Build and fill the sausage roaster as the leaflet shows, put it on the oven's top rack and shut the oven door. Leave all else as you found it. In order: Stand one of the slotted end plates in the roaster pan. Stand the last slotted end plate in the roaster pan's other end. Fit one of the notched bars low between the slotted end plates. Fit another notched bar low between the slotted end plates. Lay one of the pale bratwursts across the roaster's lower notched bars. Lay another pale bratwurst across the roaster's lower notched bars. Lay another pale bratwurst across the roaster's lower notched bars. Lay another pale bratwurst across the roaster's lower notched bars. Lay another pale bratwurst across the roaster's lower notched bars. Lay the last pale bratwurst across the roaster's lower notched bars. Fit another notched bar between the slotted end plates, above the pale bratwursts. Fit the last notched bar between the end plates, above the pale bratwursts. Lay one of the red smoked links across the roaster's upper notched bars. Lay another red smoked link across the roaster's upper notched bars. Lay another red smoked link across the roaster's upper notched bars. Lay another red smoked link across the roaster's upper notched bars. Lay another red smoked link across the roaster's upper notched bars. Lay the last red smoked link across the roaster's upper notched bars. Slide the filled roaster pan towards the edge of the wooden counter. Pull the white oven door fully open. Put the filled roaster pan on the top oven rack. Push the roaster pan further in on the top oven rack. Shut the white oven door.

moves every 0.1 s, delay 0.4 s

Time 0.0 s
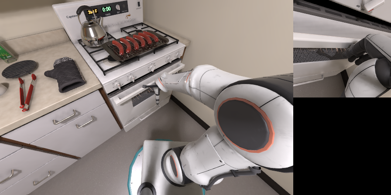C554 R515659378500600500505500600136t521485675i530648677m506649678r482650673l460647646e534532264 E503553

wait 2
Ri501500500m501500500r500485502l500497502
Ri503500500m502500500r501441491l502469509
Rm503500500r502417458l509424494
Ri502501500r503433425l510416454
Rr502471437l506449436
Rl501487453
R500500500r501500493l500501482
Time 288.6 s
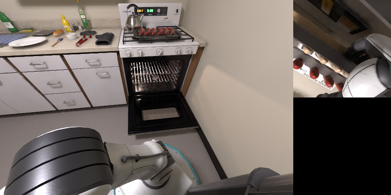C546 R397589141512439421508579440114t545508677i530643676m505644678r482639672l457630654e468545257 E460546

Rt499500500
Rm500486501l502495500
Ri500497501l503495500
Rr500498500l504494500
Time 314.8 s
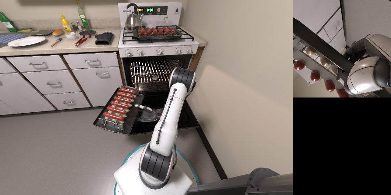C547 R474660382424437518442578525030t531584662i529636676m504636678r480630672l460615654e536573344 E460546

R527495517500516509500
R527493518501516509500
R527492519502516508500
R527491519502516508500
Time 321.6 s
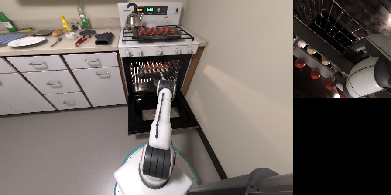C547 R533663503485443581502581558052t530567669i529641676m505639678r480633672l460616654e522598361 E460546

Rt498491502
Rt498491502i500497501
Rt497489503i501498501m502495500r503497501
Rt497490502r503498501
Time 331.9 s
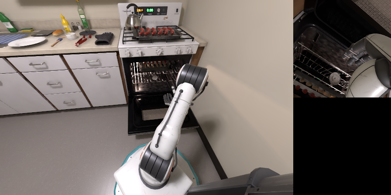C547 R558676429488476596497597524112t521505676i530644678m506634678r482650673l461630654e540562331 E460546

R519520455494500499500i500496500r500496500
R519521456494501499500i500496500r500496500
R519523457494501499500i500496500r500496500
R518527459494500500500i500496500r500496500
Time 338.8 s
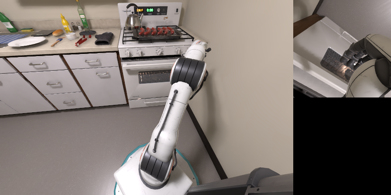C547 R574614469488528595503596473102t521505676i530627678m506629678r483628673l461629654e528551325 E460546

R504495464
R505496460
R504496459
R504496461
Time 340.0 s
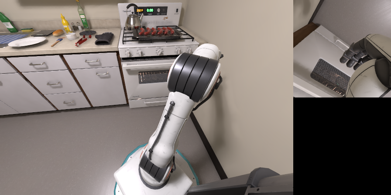C547 R578612439488527596503596473101t521505676i530627678m506628678r483628673l461629654e522539303 E460546

hold
hold
hold
hold
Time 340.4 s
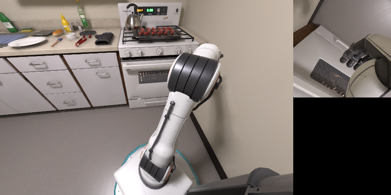C547 R578612439488527595503596473101t521505676i530627678m506628678r483628673l461629654e522539303 E460546

hold
hold
hold
hold
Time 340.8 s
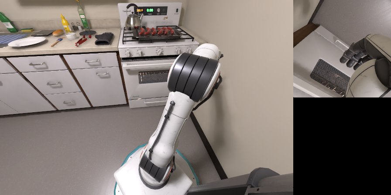C547 R578612439488527595503596473101t521505676i530627678m506628678r483628673l461629654e522539303 E460546

hold
hold
hold
hold
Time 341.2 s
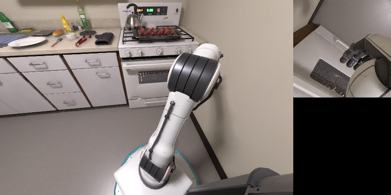C547 R578612439488527595503596473101t521505676i530627678m506628678r483628673l461629654e522539303 E460546

hold
hold
hold
hold
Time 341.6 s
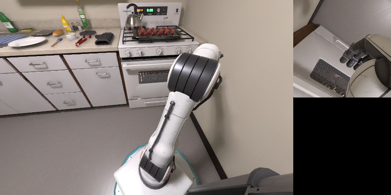C547 R578612439488527595503596473101t521505676i530627678m506628678r483628673l461629654e522539303 E460546

done
